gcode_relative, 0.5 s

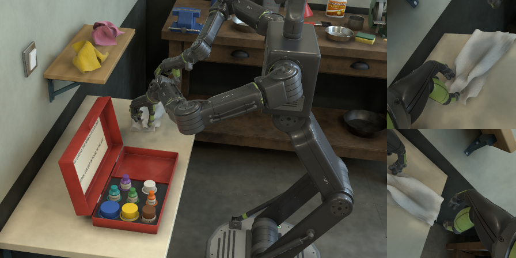R 482 -223 934, 17 -13 -98, 98 -10 18, 40, tips 14 20 124, 24 74 126, 7 74 126, -10 40 66, -21 39 60. L 539 -15 871, 0 0 -100, -88 48 -1, 43, tips 15 -18 125, 24 -76 125, 7 -76 126, -10 -40 66, -21 -39 60. Base. Camera 212 1746 1965, 6 -84 -53, -99 -10 5

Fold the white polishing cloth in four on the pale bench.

T1 G91 G1 X0.0 Y0.0 Z0.0 A0.0 B0.0 C0.0 S39.8
T2 G91 G1 X-0.7 Y0.4 Z-11.9 A0.0 B0.0 C0.0 S43.3
